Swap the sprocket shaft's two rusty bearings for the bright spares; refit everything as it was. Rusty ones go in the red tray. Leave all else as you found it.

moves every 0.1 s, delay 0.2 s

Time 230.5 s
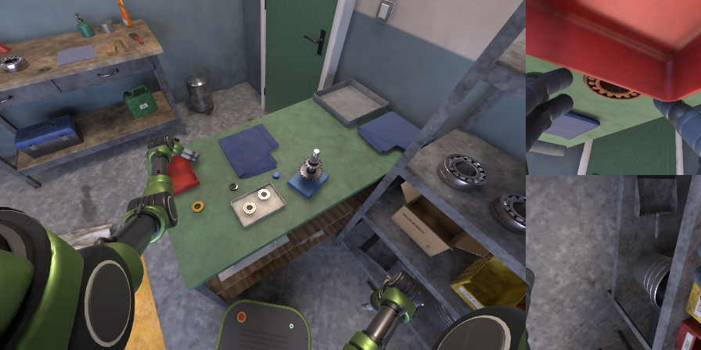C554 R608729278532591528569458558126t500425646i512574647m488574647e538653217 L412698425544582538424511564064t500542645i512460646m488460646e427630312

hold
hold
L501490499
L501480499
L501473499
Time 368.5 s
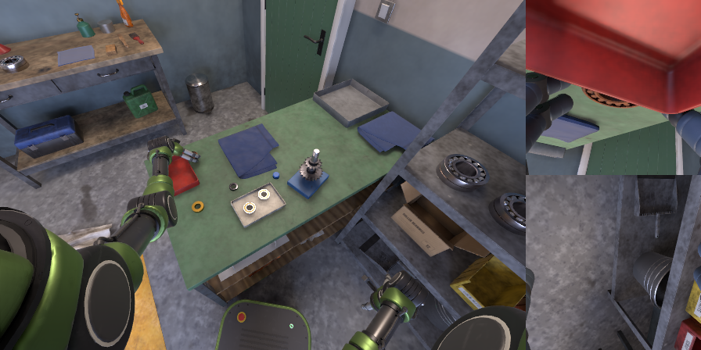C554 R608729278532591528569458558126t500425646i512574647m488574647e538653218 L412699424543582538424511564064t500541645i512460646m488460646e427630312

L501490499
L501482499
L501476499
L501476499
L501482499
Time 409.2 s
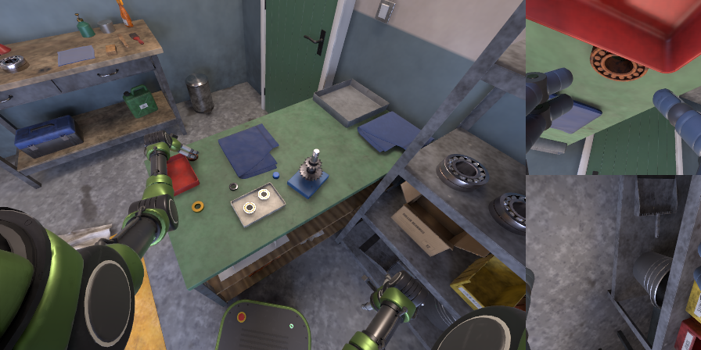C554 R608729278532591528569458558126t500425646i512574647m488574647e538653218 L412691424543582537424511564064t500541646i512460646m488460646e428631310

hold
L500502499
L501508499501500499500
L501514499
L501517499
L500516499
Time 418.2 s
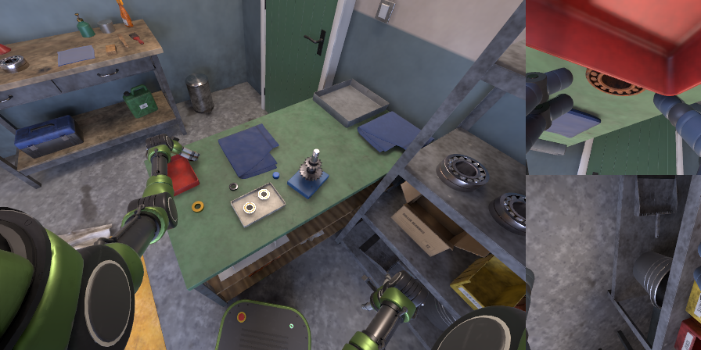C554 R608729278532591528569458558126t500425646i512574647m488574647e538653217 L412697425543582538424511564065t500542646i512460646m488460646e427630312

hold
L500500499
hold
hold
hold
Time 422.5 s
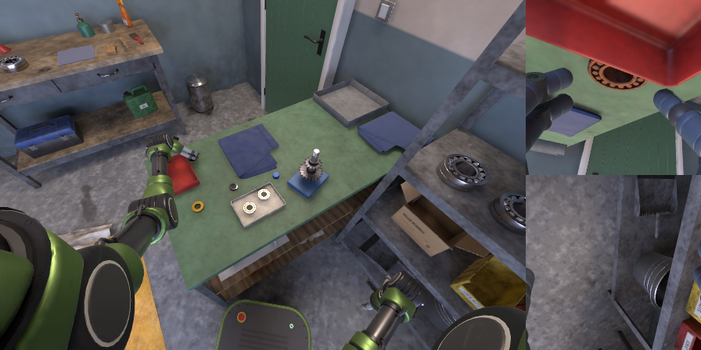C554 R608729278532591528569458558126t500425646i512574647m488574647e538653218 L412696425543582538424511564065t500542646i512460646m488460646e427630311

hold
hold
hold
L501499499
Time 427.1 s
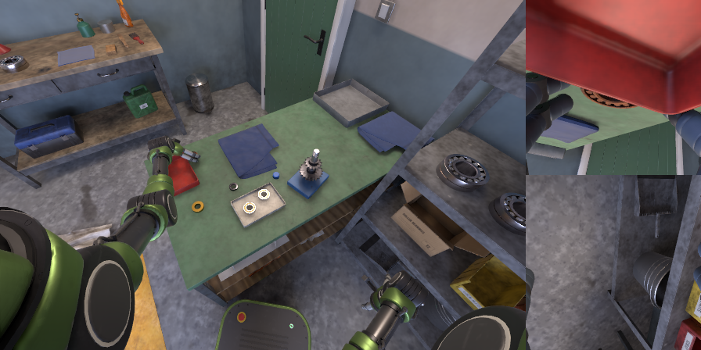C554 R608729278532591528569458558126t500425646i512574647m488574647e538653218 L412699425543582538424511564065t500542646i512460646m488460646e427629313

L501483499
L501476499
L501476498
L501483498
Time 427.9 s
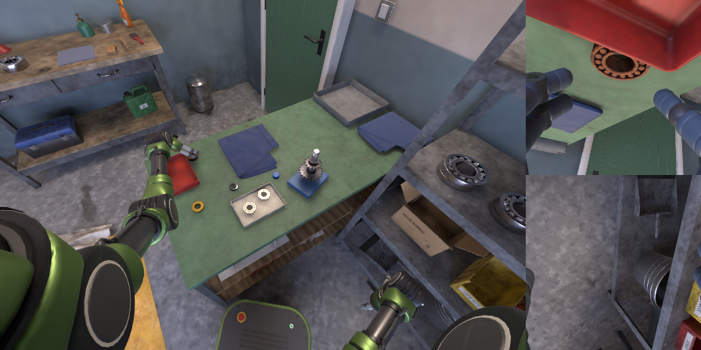C554 R608729278532591528569458558126t500425646i512574647m488574647e538653218 L412691425543582537424511564065t500542646i512460646m488460646e428631311

hold
L500505498
L500511498
L500516498
L500517499
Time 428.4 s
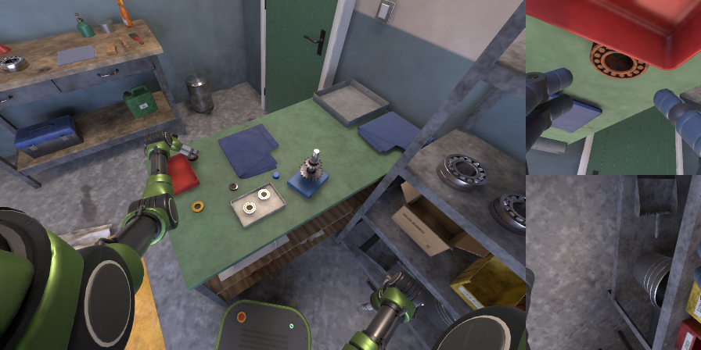C554 R608729278532591528569458558126t500425646i512574647m488574647e538653218 L412692425543582537424511564065t500542646i512460646m488460646e427631311

L500515499
L500512499
L500507498
hold
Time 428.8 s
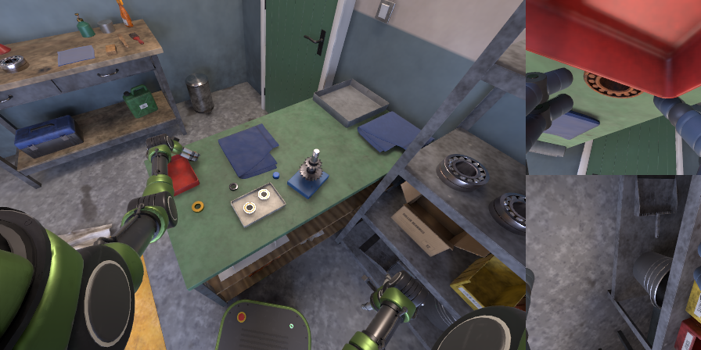C554 R608729278532591528569458558126t500425646i512574647m488574647e538653217 L412698425543582537424511564065t500542646i512460646m488460646e427630312

hold
hold
L501491499
L501483499
L501476500
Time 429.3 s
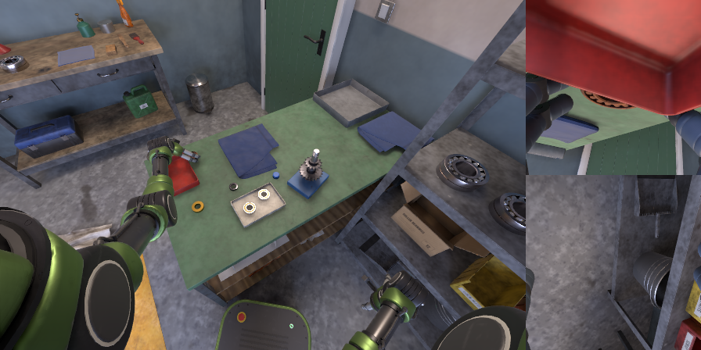C554 R608729278532591528569458558126t500425646i512574647m488574647e538653218 L412698424543582537424511564065t500542646i512460646m488460646e427630312

L501476499
L501483499
L500490499
L500496499
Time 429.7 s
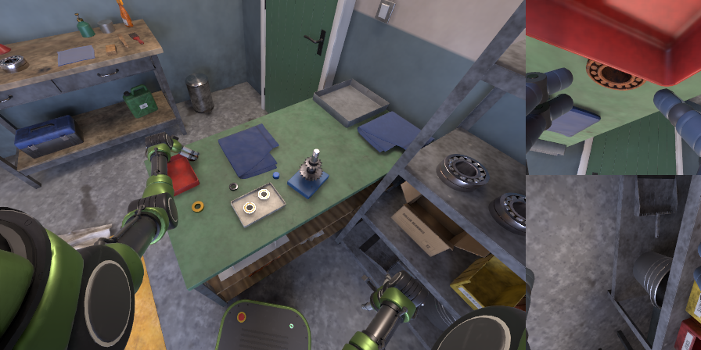C554 R608729278532591528569458558126t500425646i512574647m488574647e538653218 L412692425543582538424511564065t500542646i512460646m488460646e427631311

hold
hold
L501505499
L501511499
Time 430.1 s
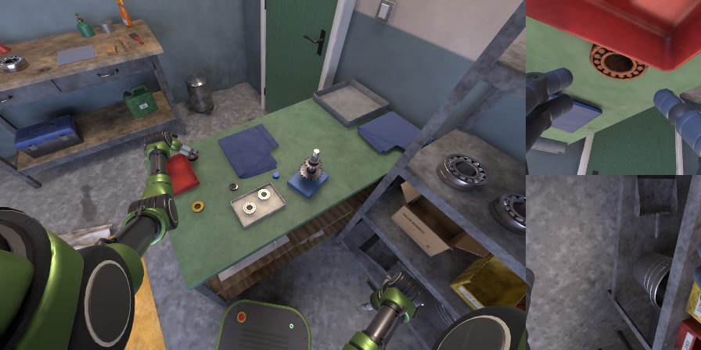C554 R608729278532591528569458558126t500425646i512574647m488574647e538653218 L412691425543582537424511564065t500542646i512460646m488460646e427631311

L501516499
L501517499
L501515498
L500512498
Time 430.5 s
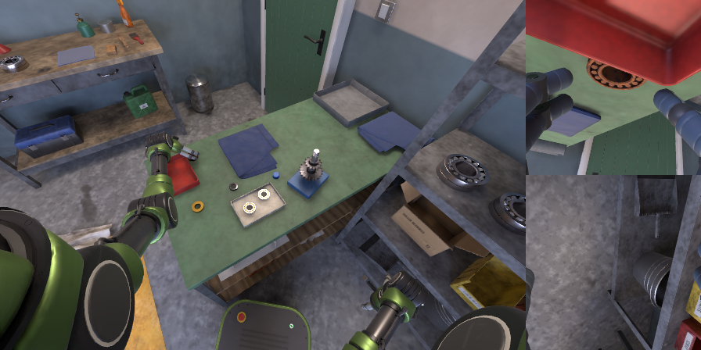C554 R608729278532591528569458558126t500425646i512574647m488574647e538653218 L412696425543582537424511564065t500542646i512460646m488460646e427630312

L500507498
L500503499
hold
hold
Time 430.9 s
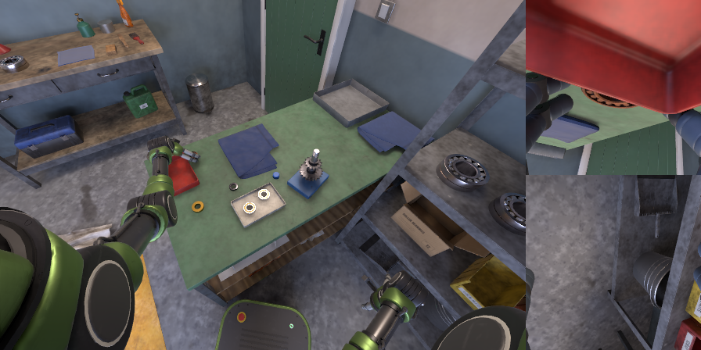C554 R608729278532591528569458558126t500425646i512574647m488574647e538653218 L412699425543582538424511564064t500542646i512460646m488460646e427629312

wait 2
L501491499
L501483499
L500476499
L500476499
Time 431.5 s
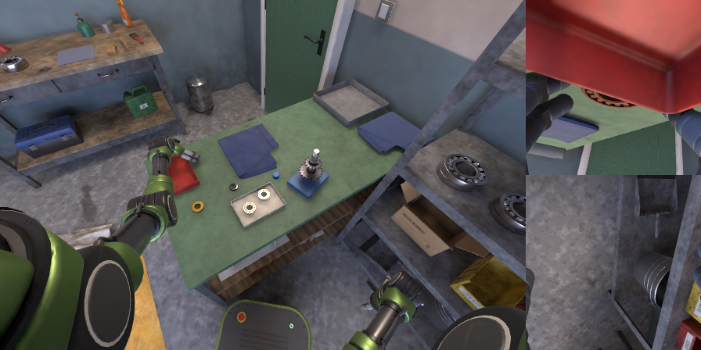C554 R608729278532591528569458558126t500425646i512574647m488574647e538653217 L412697425543582538424511564065t500542646i512460646m488460646e427630312

L500482499
hold
L501496499
hold
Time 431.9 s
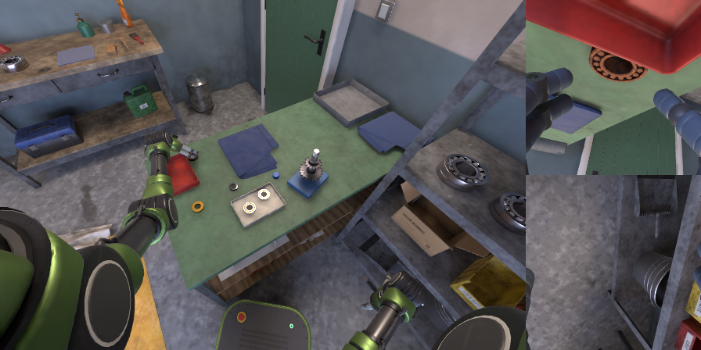C554 R608729278532591528569458558126t500425646i512574647m488574647e538653218 L412691425543582537424511564065t500542646i512460646m488460646e427631311

hold
L501505498
L500511498
L500516498501500499500
L500517499
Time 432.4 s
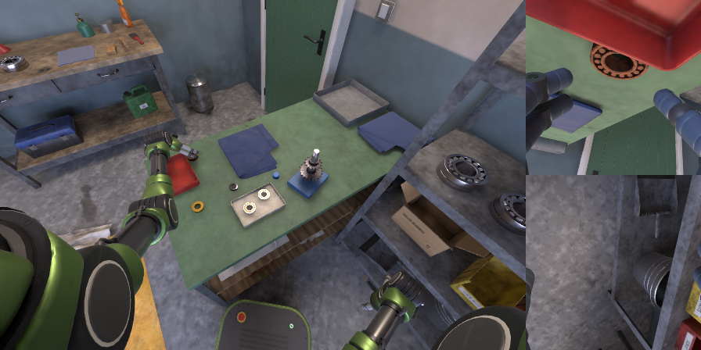C554 R608729278532591528569458558126t500425646i512574647m488574647e538653218 L412693424543582537424511564065t500542646i512460646m488460646e427631311

L500515499
L500512499
L500507499
hold
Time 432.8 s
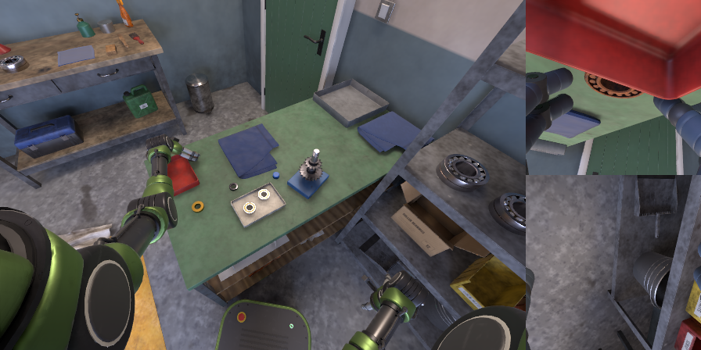C554 R608729278532591528569458558126t500425646i512574647m488574647e538653218 L412697425544581538424511564065t500542646i512460646m488460646e427630312

L501500499
hold
hold
hold
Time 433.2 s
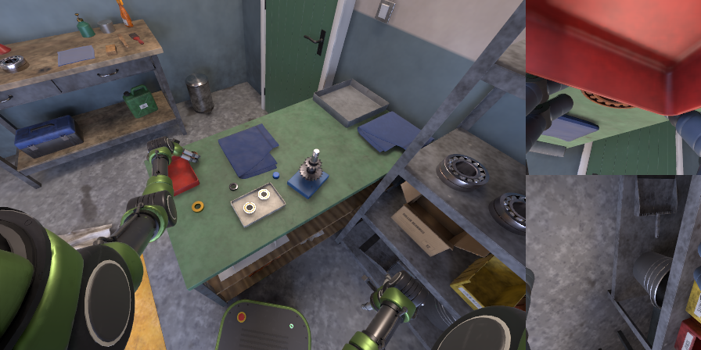C554 R608729278532591528569458558126t500425646i512574647m488574647e538653218 L412699425544581538424511564065t500542646i512460646m488460646e427630312

Lt500499500
L501500499
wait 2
L501491498
L501483498
L500476499
L500476499
L500482499
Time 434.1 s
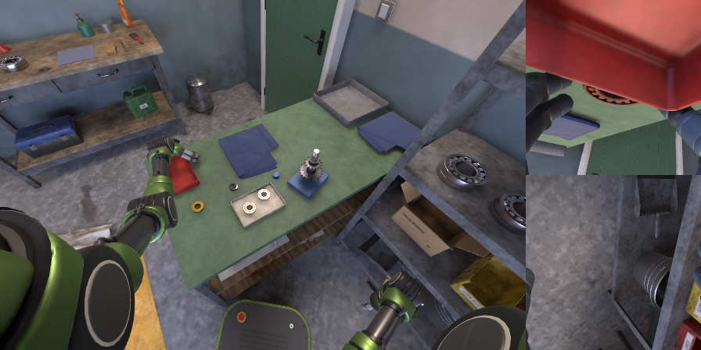C554 R608729278532591528569458558126t500425646i512574647m488574647e538653217 L412695424544581538424511564064t500541646i512460646m488460646e427631311

hold
hold
hold
hold
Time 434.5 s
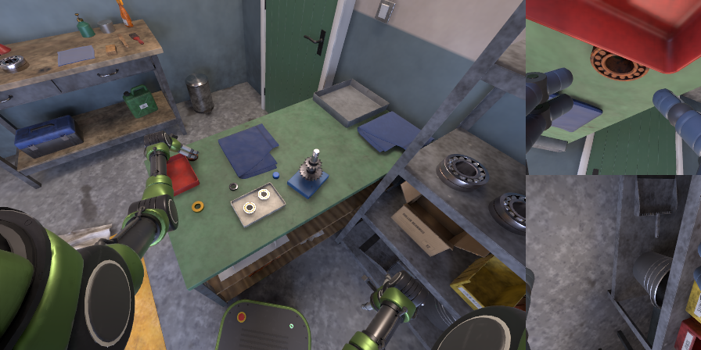C554 R608729278532591528569458558126t500425646i512574647m488574647e538653218 L412691425544581538424511564064t500541646i512460646m488460646e427632310

L501505499
L501511499500500501500
L501516499
L501517499
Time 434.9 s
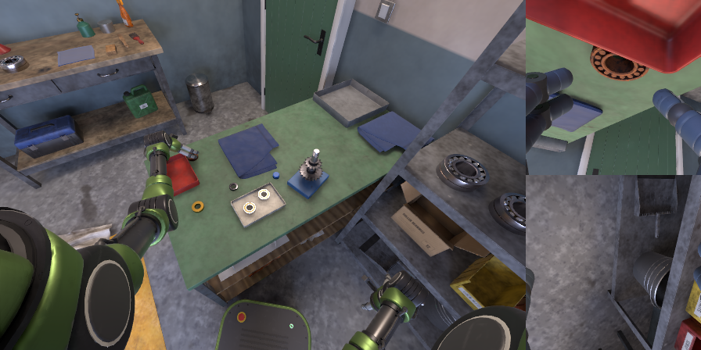C554 R608729278532591528569458558126t500425646i512574647m488574647e538653218 L412693424544581538424511564064t500541646i512460646m488460646e427631311

L501515499
L501512499
L500507499
hold
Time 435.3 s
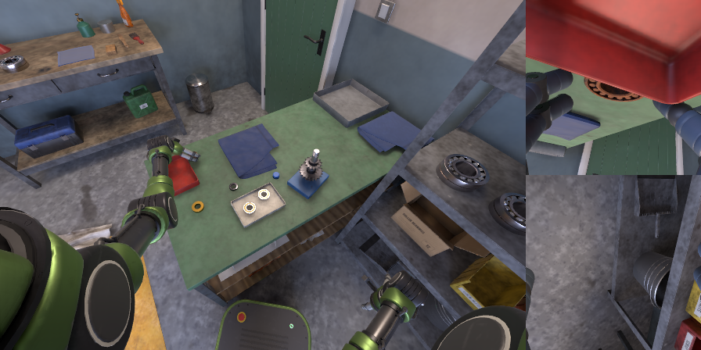C554 R608729278532591528569458558126t500425646i512574647m488574647e538653218 L413698425543582538424510564064t500541646i512460646m488460646e427630312

hold
Lt500501500
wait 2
L501491499
L501483499
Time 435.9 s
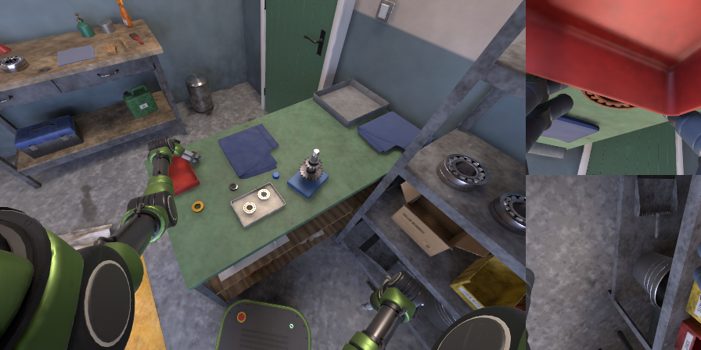C554 R608729278532591528569458558126t500425646i512574647m488574647e538653218 L412699425543582538424510564064t500541646i512460646m488460646e427630312

L501476499
L501476499
L501482499
hold
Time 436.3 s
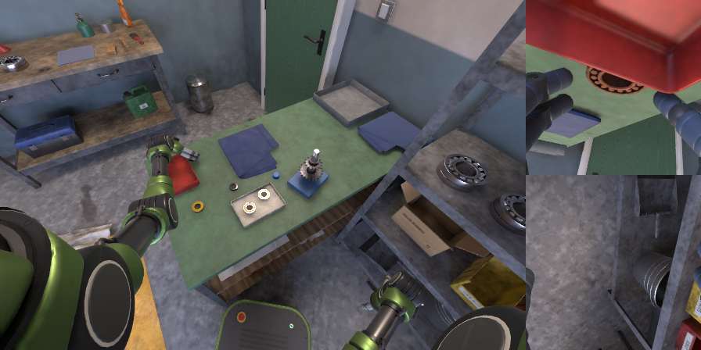C554 R608729278532591528569458558126t500425646i512574647m488574647e538653218 L413692425543582538424510564064t500542646i512460646m488460646e428631310

L500496499
hold
hold
hold
hold
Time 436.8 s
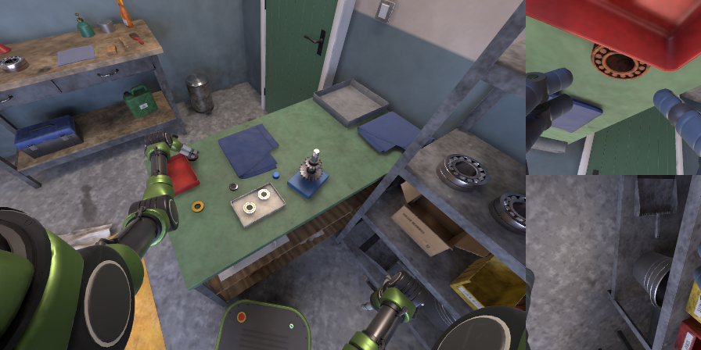C554 R608729278532591528569458558126t500425646i512574647m488574647e538653218 L412691425543582538424510564064t500542646i512460646m488460646e428632310

hold
L500498499
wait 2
L500505498
L500511498
L500516498
L500517499
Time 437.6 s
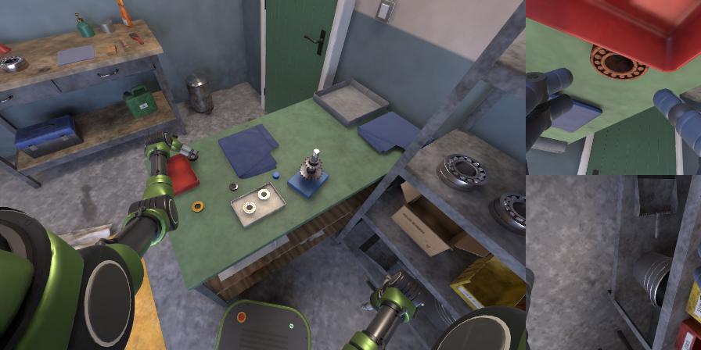C554 R608729278532591528569458558126t500425646i512574647m488574647e538653218 L412693424543582538424511564064t500542646i512460646m488460646e427631310

L500515499
L500512499
hold
hold
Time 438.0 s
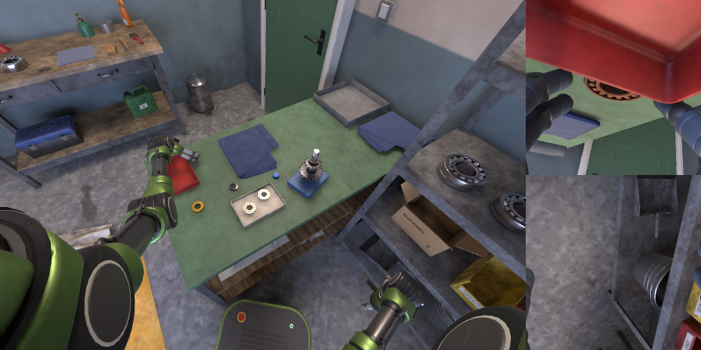C554 R608729278532591528569458558126t500425646i512574647m488574647e538653218 L412698424543582538424511564064t500542646i512460646m488460646e427630312

hold
hold
L501491499
L501483499
L501477499499500500500
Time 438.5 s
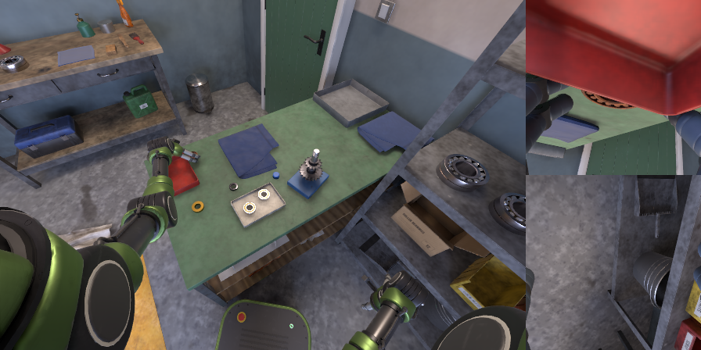C554 R608729278532591528569458558126t500425646i512574647m488574647e538653218 L412698424543582538424510564064t500542646i512460646m488460646e427630312

L501477498
L501483499
L500490499
hold
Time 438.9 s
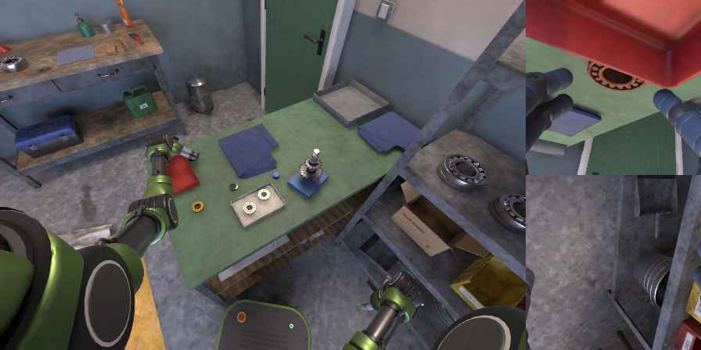C554 R608729278532591528569458558126t500425646i512574647m488574647e538653218 L412692424543582537424511564064t500542646i512460646m488460646e427631310

hold
hold
L501505499
L501511499501500500500
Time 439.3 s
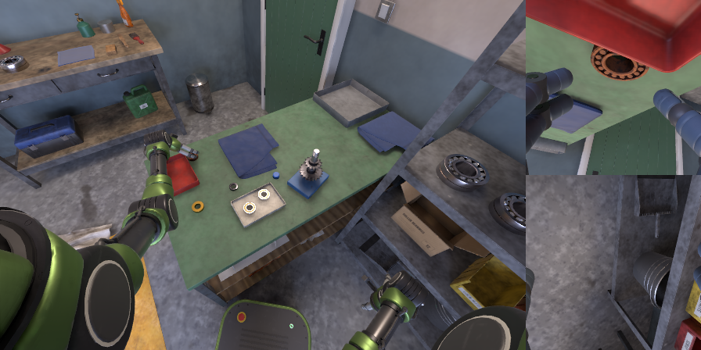C554 R608729278532591528569458558126t500425646i512574647m488574647e538653218 L412691424543582537424511564064t500542646i512460646m488460646e427631310

L501516499
L501517499
L500515499
L500512499
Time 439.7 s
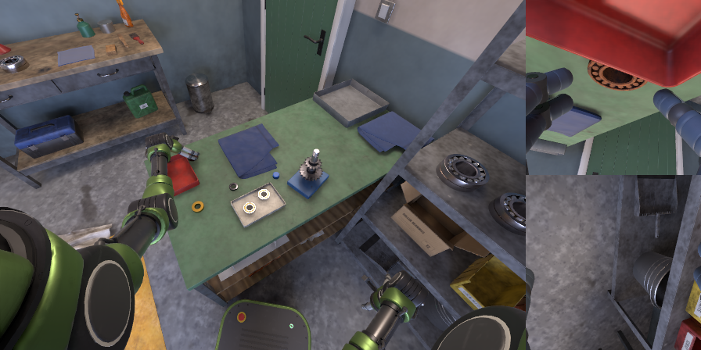C554 R608729278532591528569458558126t500425646i512574647m488574647e538653218 L412695424543582538424511564064t500542646i512460646m488460646e427631311

L500507499
hold
hold
hold
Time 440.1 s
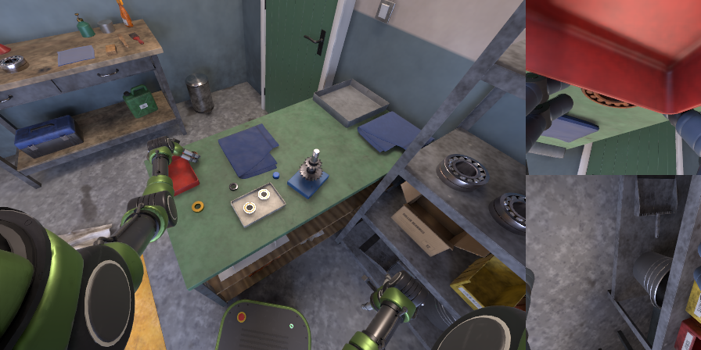C554 R608729278532591528569458558126t500425646i512574647m488574647e538653218 L412699425543582538424511564064t500542646i512460646m488460646e427630312

L501491499
L501483499
L501476499
L501477498
L500483498
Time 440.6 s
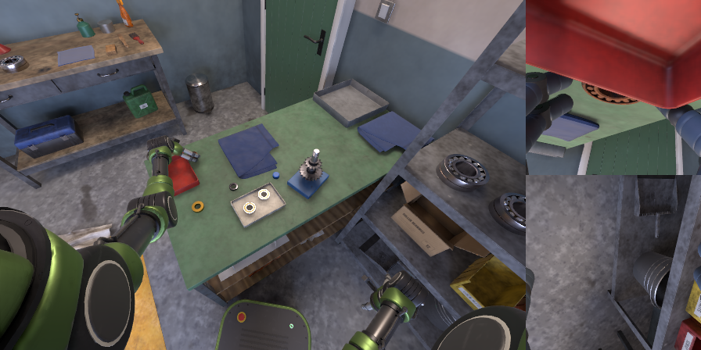C554 R608729278532591528569458558126t500425646i512574647m488574647e538653217 L412696425543582538424510564064t500542646i512460646m488460646e427631311

L500490499
hold
hold
hold
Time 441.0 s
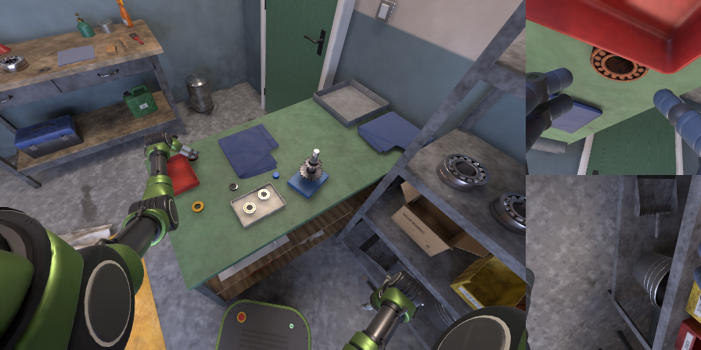C554 R608729278532591528569458558126t500425646i512574647m488574647e538653218 L412691424543582538424511564064t500542646i512460646m488460646e427632310

hold
L501505499
L501511499
L501516499
L501517499
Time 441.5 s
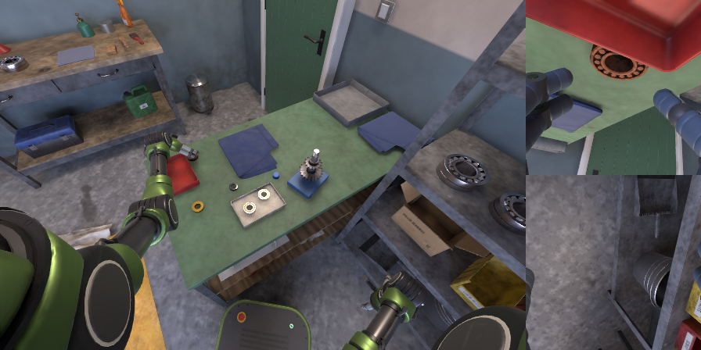C554 R608729278532591528569458558126t500425646i512574647m488574647e538653218 L412693425543582538424511564064t500542646i512460646m488460646e427631311

L501515499
L500512498
L500507498
hold
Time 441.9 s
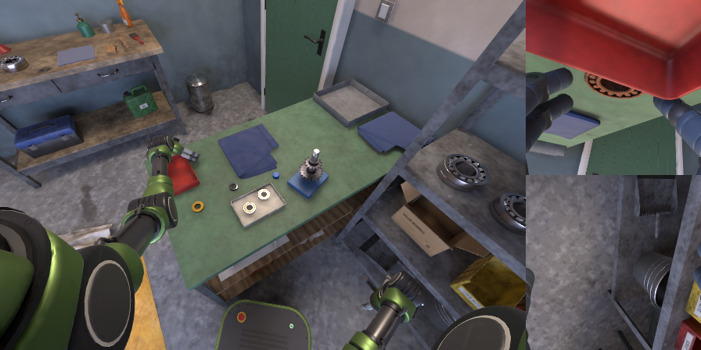C554 R608729278532591528569458558126t500425646i512574647m488574647e538653217 L412698425543582538424511564064t500542646i512460646m488460646e427630312

hold
hold
L501491499
L501483499
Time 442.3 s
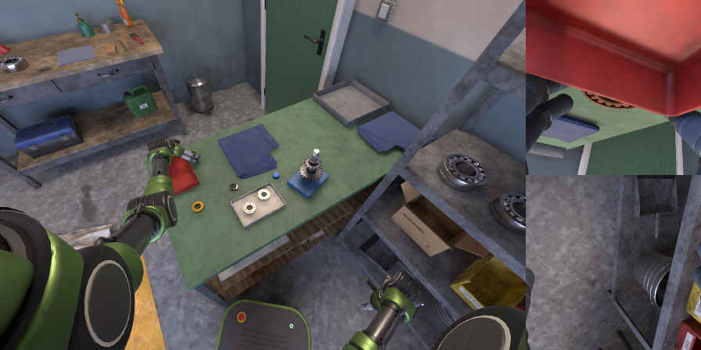C554 R608729278532591528569458558126t500425646i512574647m488574647e538653218 L412699424543582538424511564064t500542646i512460646m488460646e427630312

L501476500
L500476499
L500482499
hold
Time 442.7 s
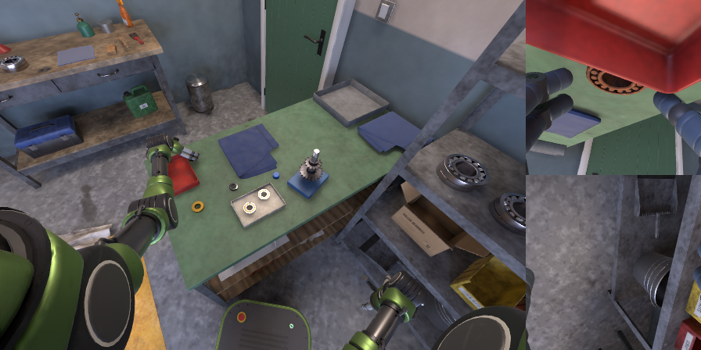C554 R608729278532591528569458558126t500425646i512574647m488574647e538653218 L412693424543582538424510564064t500542646i512460646m488460646e428631311

hold
hold
hold
L501505499
L501511499
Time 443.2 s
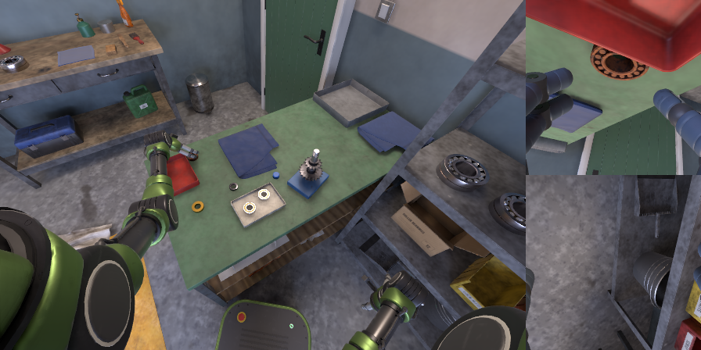C554 R608729278532591528569458558126t500425646i512574647m488574647e538653218 L412691424543582538424511564064t500542646i512460646m488460646e428632310

L501516498
L501516499
L500515499
L500512499
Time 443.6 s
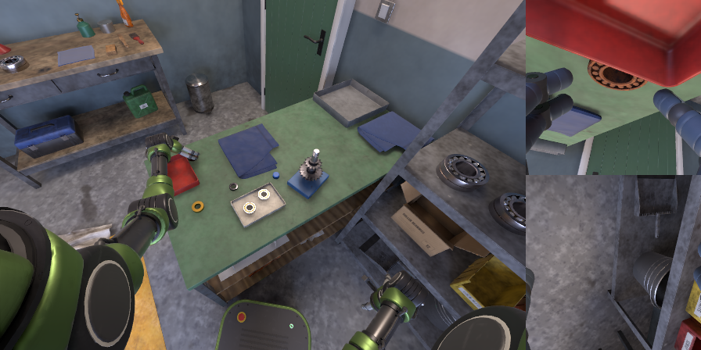C554 R608729278532591528569458558126t500425646i512574647m488574647e538653218 L412695424543582538424511564064t500542646i512460646m488460646e427631311

hold
hold
hold
hold
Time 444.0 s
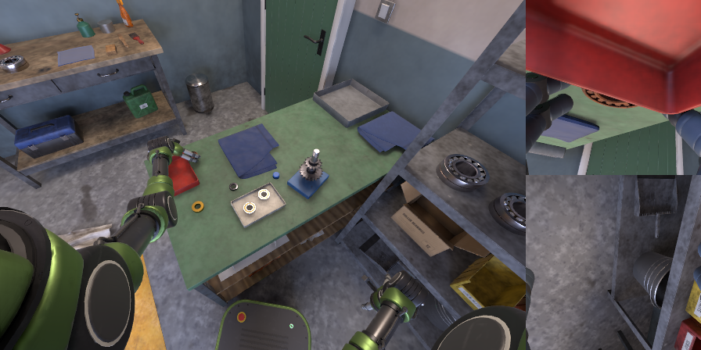C554 R608729278532591528569458558126t500425646i512574647m488574647e538653218 L412699424543582538424511564064t500542646i512460646m488460646e427630312

L501491499
L501483499
L501477499
L501477499
L500483499
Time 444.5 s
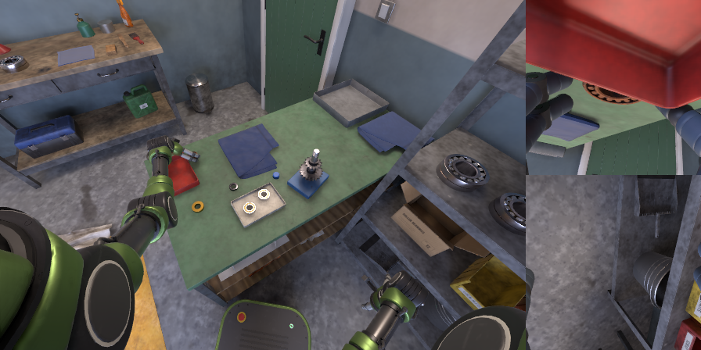C554 R608729278532591528569458558126t500425646i512574647m488574647e538653217 L412695424543582538424511564064t500542646i512460646m488460646e427631311

L500490499
hold
hold
hold
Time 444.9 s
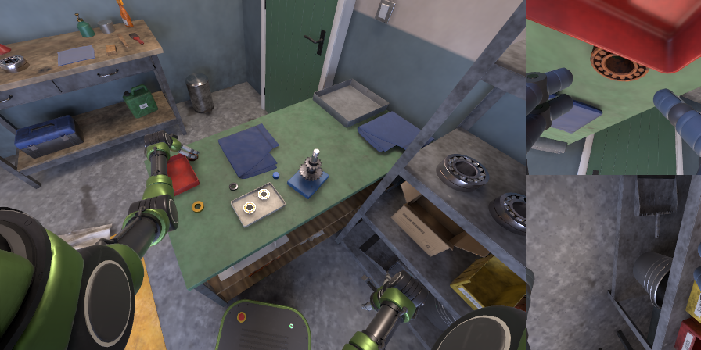C554 R608729278532591528569458558126t500425646i512574647m488574647e538653218 L412691425543582538424511564064t500542646i512460646m488460646e428632310

L501505499
L501511499
L501516499
L501517499
L500515499
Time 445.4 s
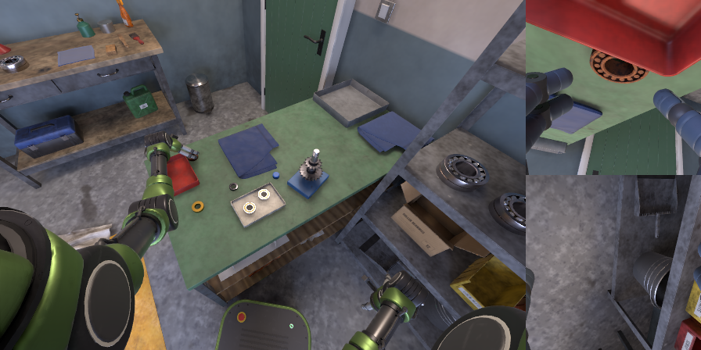C554 R608729278532591528569458558126t500425646i512574647m488574647e538653218 L412693424543582538424511564064t500542646i512460646m488460646e427631311

L500512499
hold
hold
hold
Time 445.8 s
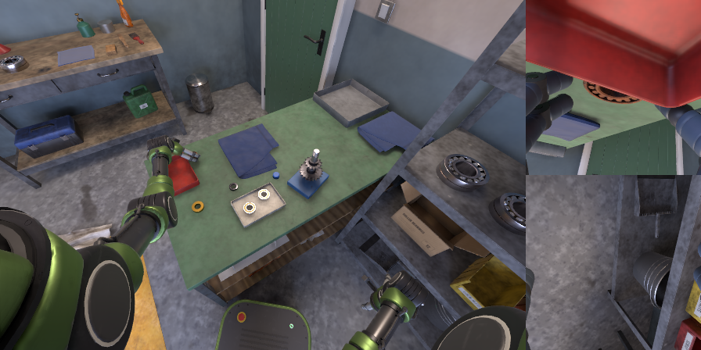C554 R608729278532591528569458558126t500425646i512574647m488574647e538653218 L412698425543582538424511564064t500542646i512460646m488460646e427630312

hold
L501491499
L501483499
L501477499
L501477498
